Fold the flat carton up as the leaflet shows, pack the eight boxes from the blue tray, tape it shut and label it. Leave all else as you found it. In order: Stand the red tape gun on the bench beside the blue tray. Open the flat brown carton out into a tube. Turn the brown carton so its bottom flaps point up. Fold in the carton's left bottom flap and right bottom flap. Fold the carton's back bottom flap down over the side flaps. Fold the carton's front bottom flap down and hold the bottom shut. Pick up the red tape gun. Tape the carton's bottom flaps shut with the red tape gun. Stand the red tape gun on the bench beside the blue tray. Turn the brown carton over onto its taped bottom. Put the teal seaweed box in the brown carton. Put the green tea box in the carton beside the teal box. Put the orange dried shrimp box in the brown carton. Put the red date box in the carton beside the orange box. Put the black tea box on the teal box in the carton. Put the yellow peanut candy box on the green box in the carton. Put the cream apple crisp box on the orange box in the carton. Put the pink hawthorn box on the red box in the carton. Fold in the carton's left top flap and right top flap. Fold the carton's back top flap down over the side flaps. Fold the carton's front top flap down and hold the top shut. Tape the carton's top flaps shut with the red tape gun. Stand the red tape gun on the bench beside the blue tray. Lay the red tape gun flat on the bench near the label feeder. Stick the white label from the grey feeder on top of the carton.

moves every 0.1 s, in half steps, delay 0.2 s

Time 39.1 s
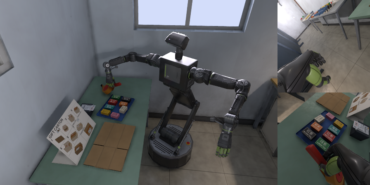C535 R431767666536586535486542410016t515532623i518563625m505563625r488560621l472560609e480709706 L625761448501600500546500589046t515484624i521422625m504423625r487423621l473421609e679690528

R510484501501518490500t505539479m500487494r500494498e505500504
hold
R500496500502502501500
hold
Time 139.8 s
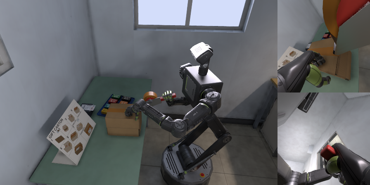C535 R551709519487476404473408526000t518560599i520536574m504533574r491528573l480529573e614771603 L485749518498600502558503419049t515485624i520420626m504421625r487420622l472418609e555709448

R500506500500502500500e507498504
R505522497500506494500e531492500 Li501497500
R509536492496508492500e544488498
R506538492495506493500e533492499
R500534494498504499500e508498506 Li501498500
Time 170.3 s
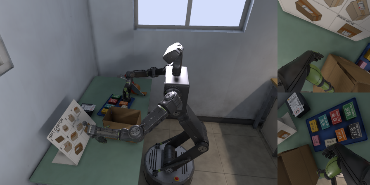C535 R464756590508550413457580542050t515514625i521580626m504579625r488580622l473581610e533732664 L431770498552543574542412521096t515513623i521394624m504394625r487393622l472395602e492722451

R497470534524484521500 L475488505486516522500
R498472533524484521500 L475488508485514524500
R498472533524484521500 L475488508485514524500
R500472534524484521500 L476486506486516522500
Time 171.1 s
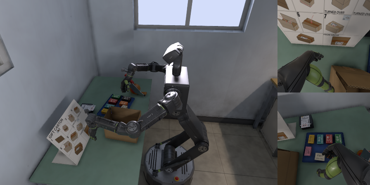C535 R463745607505581441426543552050t515514625i521580626m504579625r488580622l473581610e534720671 L419767500546574550575438523096t515513623i521394624m504394625r487393622l472395602e488718455

R500472531524484521500 L477490509486516522500
R501474533524484521500 L478492507486516522500
R500474534524484521500 L477492509485516524500
R498474533524484521500 L477492509485516524500
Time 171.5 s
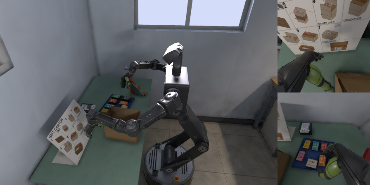C535 R462740615498591459415521549050t515514625i521580626m504579625r488580622l473581610e537716674 L413766502538585536587454519096t515513623i521394624m504394625r487393622l472395602e486716456

R500474531524486521500 L478494510486516522500
R500474531524486521500 L478496510486516522500
R501474533526484522500 L478496510485516524500
R501474533526484522500 L478496513485516524500
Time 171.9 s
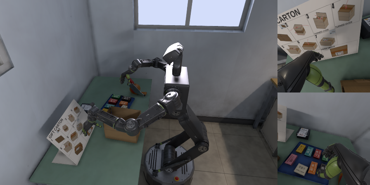C535 R461735623488596476409499541050t515514625i521580626m504579625r488580622l473581610e542712677 L407766503526594522595471511096t515513623i521394624m504394625r487393622l472395602e485716457

R501476533526484519500 L480498514486516522500
R501476533526484519500 L481502516486516522500
R501476533524484521500 L483506517486516522500
R501476533524486521500 L486508520485516524500
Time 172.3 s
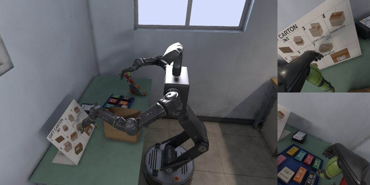C535 R461730631475597493406478527050t515514625i521580626m504579625r488580622l473581610e550708680 L402766506511599510599489501096t515513623i521394624m504394625r487393622l472395602e485717459

R501478530523486519500 L489510519486514522500
R501486517514490512500 L494506510491508513500
hold
L501498498
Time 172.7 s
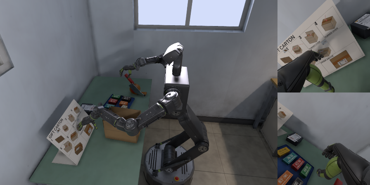C535 R460726638463593505408463513050t515514625i521580626m504579625r488580622l473581610e558704682 L398768509496600500600504492096t515513623i521394624m504394625r487393622l472395602e485719460

R501498498
hold
hold
hold
L503498497
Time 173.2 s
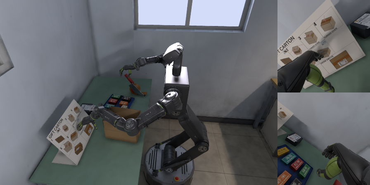C535 R460726638463593505408463513050t515514625i521580626m504579625r488580622l473581610e558704682 L398768509496600500600504492096t515513623i521394624m504394625r487393622l472395602e485719460

hold
L503498497
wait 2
B500498499
B498490496
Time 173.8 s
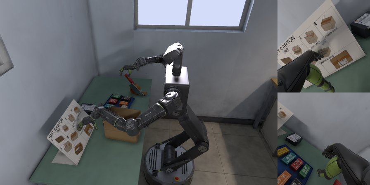C535 R460726638463593505408463513050t515514625i521580626m504579625r488580622l473581610e558704682 L398768509496600500600504492096t515513623i521394624m504394625r487393622l472395602e485719460

B496480493
R505498507499500502500 B494470489
B493460485
B491452482
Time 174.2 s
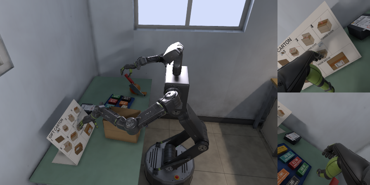C535 R464725646463593506408463515050t515514625i521580626m504579625r488580622l473581610e564704690 L400769519496600501599504490096t515513623i521394624m504394625r487393622l472395602e486719469

B490447480
B489443479
L503498497 B489441478
B488441478
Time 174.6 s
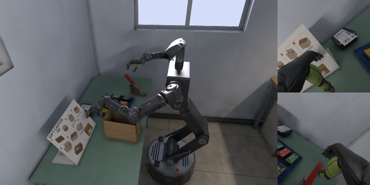C535 R478726675464593508409463520050t515514625i521580626m504579625r488580622l473581610e580704711 L406768552496600500599504484096t515513623i521394624m504394625r487393622l472395602e489719496

B488442478
B489445479
B491451481
R500498494 B492457484
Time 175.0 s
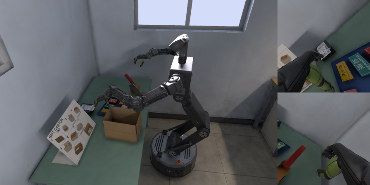C535 R496726705464593510411463526050t515514625i521580626m504579625r488580622l473581610e599704735 L416768587496600500597504477096t515513623i521394624m504394625r487393622l472395602e495719525

B494466487
B495475490
B497485494
hold
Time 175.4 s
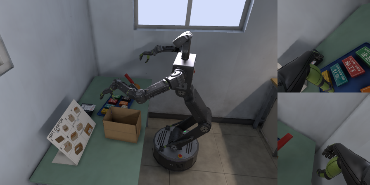C535 R508726724465593511412463530050t515514625i521580626m504579625r488580622l473581610e612705748 L423768609496600500596504473096t515513623i521394624m504394625r487393622l472395602e499719543

hold
hold
hold
hold
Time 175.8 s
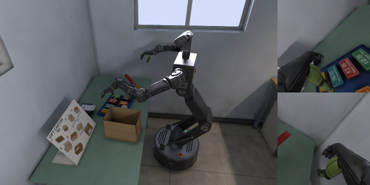C535 R508726724465593512412463530050t515514625i521580626m504579625r488580622l473581610e613705749 L423769609497600501596504473096t515513623i521394624m504394625r487393622l472395602e500719545

hold
hold
hold
hold
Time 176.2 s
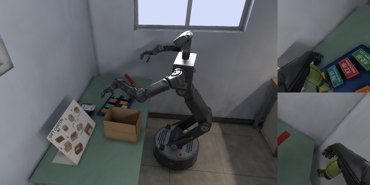C535 R509726725465593512412463530050t515514625i521580626m504579625r488580622l473581610e613704749 L424768610496600501596504473096t515513623i521394624m504394625r487393622l472395602e500719545

R504498495 L501524498
R505498494500502500500 L501548498500502500500
R505498494 L503558500
R504498495 L501554498
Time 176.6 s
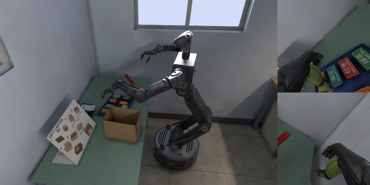C535 R509726724465593512412463531050t515514625i521580626m504579625r488580622l473581610e613704750 L424774610497600501596504472096t515513623i521394624m504394625r487393622l472395602e500721546

L501534498
hold
R503496497
hold
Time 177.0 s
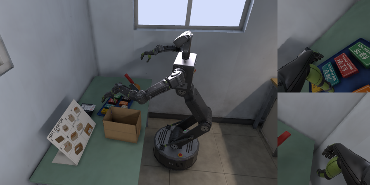C535 R510726724465593512413463531050t515514625i521580626m504579625r488580622l473581610e613704750 L424781610496600501596504472096t515513623i521394624m504394625r487393622l472395602e501724547

L501502498t500499500r500501500
L504522498500502500500
L507544498
L505552497
L504548498
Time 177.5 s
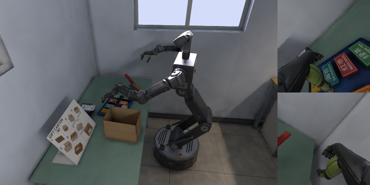C535 R510726724465593512413463531050t515514625i521580626m504579625r488580622l473581610e613704749 L424785610497600501596503471096t515511623i521394624m504394625r487394622l472395602e502726548

L503528500
L501508498
hold
hold
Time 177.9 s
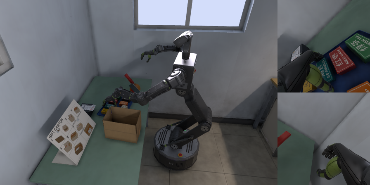C535 R510726724465593512413463531050t515514625i521580626m504579625r488580622l473581610e613704750 L424793610497600501596503471096t515511623i521394624m504394625r487394622l472395602e503729550

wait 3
Lt500490502i500508502m500511500r500511500l500509505
hold
Lt500491501i500508501m500511500r500510499
Lt500499500i500504500m500499500r500498499
Li500498500m500499500r500499500l500502501
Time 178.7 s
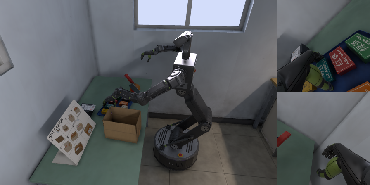C535 R510726724465593512413463531050t515514625i521580626m504579625r488580622l473581610e613704749 L424793610497600501596504471088t515505624i521401626m504403625r487403622l472403606e503729550

Lt500493501i500499500m500501500r500501500
Lt500488502i500503501m500503500r500502500
Lt500487502i500506501m500505500
Lr501503500
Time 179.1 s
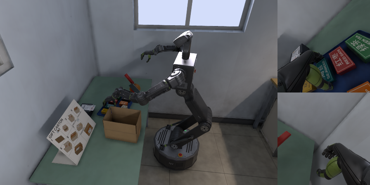C535 R510726724465593512413463531050t515514625i521580626m504579625r488580622l473581610e613704749 L424793610497600501596504471088t515504624i521401626m504402625r487403621l472406607e503729550

Li500506501m500506500
hold
L501496498t499489501r500504501
L501472498i500504501
L501428498e490466481
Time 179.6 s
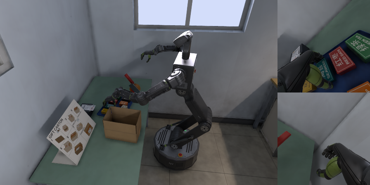C535 R510726724465593512413463531050t515514625i521580626m504579625r488580622l473581610e613704749 L424793610497600501596504471085t516503625i521403626m504403625r488403621l472406607e503729550

L502398494
R504498498 L505390491m500504500r500502500
L511396481502500501500
L514400468503498503500
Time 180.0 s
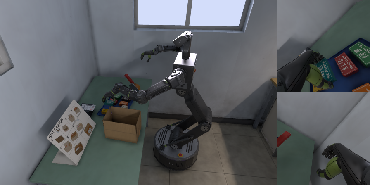C535 R510726724465593512413463531050t515514625i521580626m504579625r488580622l473581610e613704749 L425775609496600501596504471085t516503625i521402626m504403625r487404622l472406607e501721544

L519406453502498504500
L524410447502498504500e515460442
L526418438502498504500
L530430431500498503500
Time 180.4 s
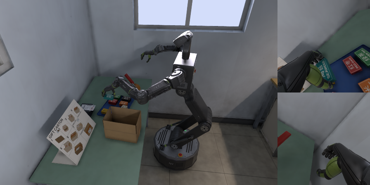C535 R510726723465593512413463531050t515514625i521580626m504579625r488580622l473581610e613704750 L428754600493600502596507473085t515503625i521402626m504403625r487403621l472406607e503714533

L533444423500498503500
L537460416502498501500
L541474409502498501500
L542484404500498503500
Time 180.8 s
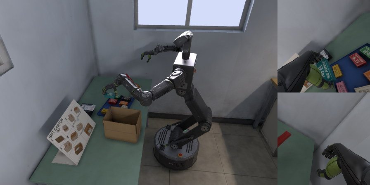C535 R510726723465593512413463531050t515514625i521580626m504579625r488580622l473581610e613704749 L435742584490599503596510474085t515503625i521402626m504403625r487403621l472406607e511707518

L542490402500498503500
L543492400502498501500
L544494401502498501500
L542496404
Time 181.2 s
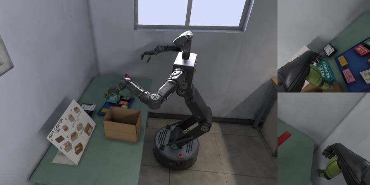C535 R510726723465593512413463531050t515514625i521580626m504579625r488580622l473581610e613704750 L443740562488599503596512476085t515503625i521402626m504403625r487403621l472406607e527701502

L537508416
L530528434500498500500
L520554454498498499500
L511576475498500496500
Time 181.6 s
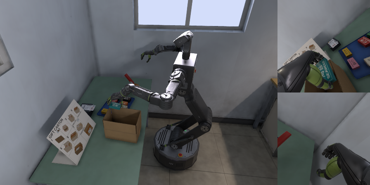C535 R510726723465593512413463531050t515514625i521580626m504579625r488580622l473581610e613704749 L451742544488599504596513477085t515503625i521402626m504403625r487403621l472406607e543693493

L503594490498500493500
L501604498498500493500t498489501m501505500
L502604501498500493500
L502598501
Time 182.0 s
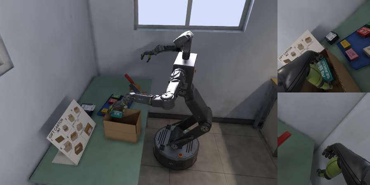C535 R510726723465593512413463531050t515514625i521580626m504579625r488580622l473581610e613704749 L452762541492600502597508477085t515503625i521402626m504403625r487403621l472406607e541695494

L502590501500500497500
L502580501
L502570501498500499500
L503564500e481524513
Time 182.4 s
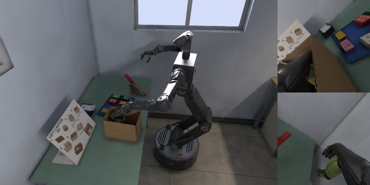C535 R510726723465593512413463531050t515514625i521580626m504579625r488580622l473581610e613704750 L452783541495600502597505477085t514503625i521402626m504403625r487403621l472406607e536703497

L503546500
hold
L503502500
L503500500t500489501m500504500
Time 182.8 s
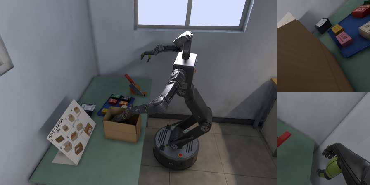C535 R510726723465593512413463531050t515514625i521580626m504579625r488580622l473581610e613705750 L452793541495600502597505477085t514503625i521402626m504403625r487403621l472406607e533707499

hold
Lt500495501i500502500m500502500r500502500
Lt500501500i500501500m500501500r500501500
Lt500502500i500498500m500498500r500498500l500498499
Lt500503500i500496500m500496500r500495500l500496498
Lt500505499i500494499m500493500r500492500l500492496
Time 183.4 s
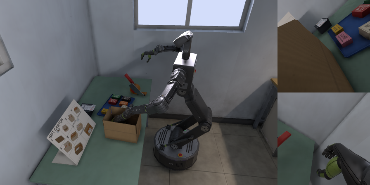C535 R510726723465593512413463531050t515514625i521580626m504579625r488580622l473581610e613705750 L452793541495600502597505477088t514505624i521401626m504402625r487403621l472406607e533707499

hold
Ll499493496
Lt501501500
Lt501501500
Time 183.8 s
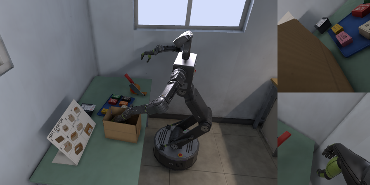C535 R510726723465593512413463531050t515514625i521580626m504579625r488580622l473581610e613705750 L452793541495600502597505477096t515510623i521396625m504396625r487395621l473400605e533707499

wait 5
L501496498
hold
L502476501
L502440501
L501410498500500503500
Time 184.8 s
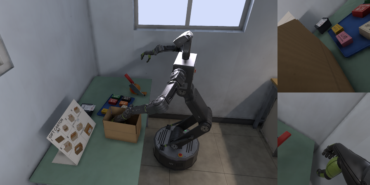C535 R510726723465593512413463531050t515514625i521580626m504579625r488580622l473581610e613705750 L452791541495600502597505477096t515511623i521396625m504396625r487395621l473400605e533706499

L503398500
L504396501502500504500
L504394501502500507500
L502394501502500507500
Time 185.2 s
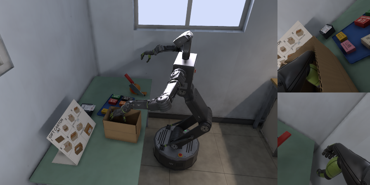C535 R510726723465593512413463531050t515514625i521580626m504579625r488580622l473581610e613705750 L452771541493600502597507477096t515511623i521396625m504396625r487395621l473400605e539698495

L500396506502500507500
L497410519
L492428540503502503500
L485450564
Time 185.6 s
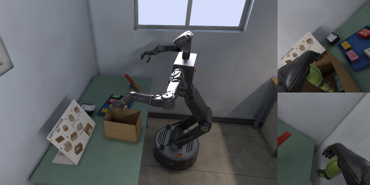C535 R510726723465593512413463531050t515514625i521580626m504579625r488580622l473581610e613705750 L452749542488599503597512477096t515511623i521396625m504396625r487395621l473400605e543693493

L481472584501502498500
L477486596503504497500
L473492603503504497500e421534546
L476500606503502497500
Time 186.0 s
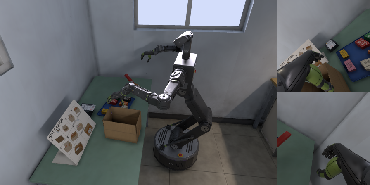C535 R510726723465593512413463531050t515514625i521580626m504579625r488580622l473581610e613705750 L448742559489599505596512475096t515511623i521396625m504395625r487395621l473400604e533699498

L480504604501502498500
L483512601501502498500
L484518602503504497500
L486526601
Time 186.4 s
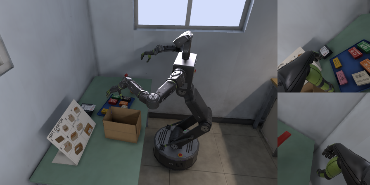C535 R510726723465593512413463531050t515514625i521580626m504579625r488580622l473581610e613705750 L443743582491599506596510474096t515511623i521396625m504395625r487395621l473400604e517706511

L490532599501502498500
L491538597501502498500
L491540597501502498500
L491540597501502498500
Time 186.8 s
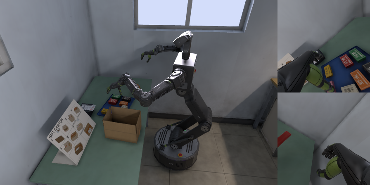C535 R510726723465593512413463531050t515514625i521580626m504579625r488580622l473581610e613705750 L441751604494600508596508472096t515511623i521396625m504395625r487395621l472399604e506713527

L491538597501502498500e469520583
L489538596501502498500
L489538596503502500500
L491542594503504497500
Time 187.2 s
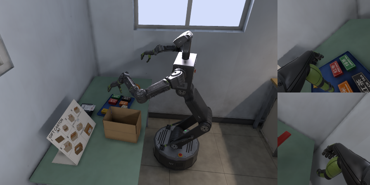C535 R510726724465593512413463531050t515514625i521580626m504579625r488580622l473581610e613704750 L438760626496600508595506471096t515511623i521396625m504395625r487395621l472399604e499718546

L490542592
L493554573
L498576540502500501500
L500568513e511524525
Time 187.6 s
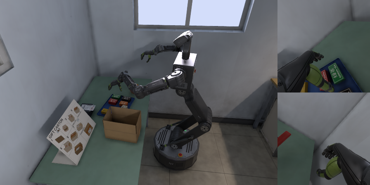C535 R510726724465593512413463531050t515514625i521580626m504579625r488580622l473581610e613704750 L437770646498600509595505469096t515511623i521396625m504395625r487395621l472399604e498723565

L500534500
L500504497
hold
hold
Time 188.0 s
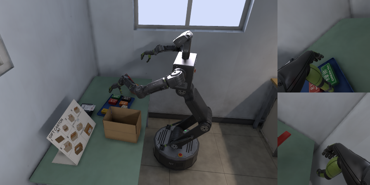C535 R510726723465593512413463531050t515514625i521580626m504579625r488580622l473581610e613704750 L436780648498599510595505469096t515511623i521396625m504395625r487395621l472399604e499726569

L501526496t500499500i500501500m500501500r500502500l500499499
L502552494
L504562495
L500552497m500501500
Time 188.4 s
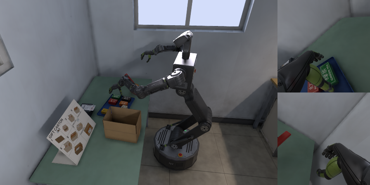C535 R510726724465593512413463531050t515514625i521580626m504579625r488580622l473581610e613704749 L436785647498600510595505469096t515510623i521397625m504396625r487396621l473400605e500729569

L500530497
L501508498
hold
hold
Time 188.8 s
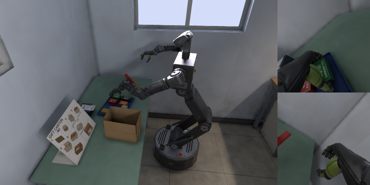C535 R510726724465593512413463531050t515514625i521580626m504579625r488580622l473581610e613704749 L436793647498599510595505469096t515510623i521397625m504397625r487397621l473401605e502732571

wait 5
Lt500491501i500513501m500512500r500512500l499505503
hold
Li500505500m500505500r500506500
Lt500498500m500499500r500504500l500504502
Lt500493501i499500500m500499500r500501500
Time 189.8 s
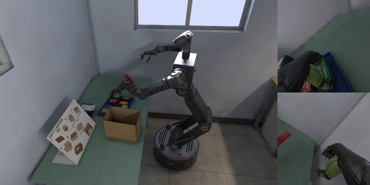C535 R510726724465593512413463531050t515514625i521580626m504579625r488580622l473581610e613704749 L436793647498599510595505469082t515504624i521407626m504406625r487406621l472406607e502732571

Lt500489502i500504501m500503500
Lt500487502i500506501m500504500r501502500
Lt499488501r501503501
Li500506501m500504500r501504501
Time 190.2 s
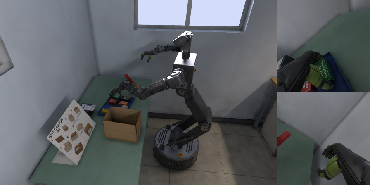C535 R510726724465593512413463531050t515514625i521580626m504579625r488580622l473581610e613704749 L436793647498599510595505469080t516501625i521406626m504406625r487406621l473410609e502732571

L500496497
Lr500502500
hold
L503474497
L502430494
L504406480500498500500e481462463
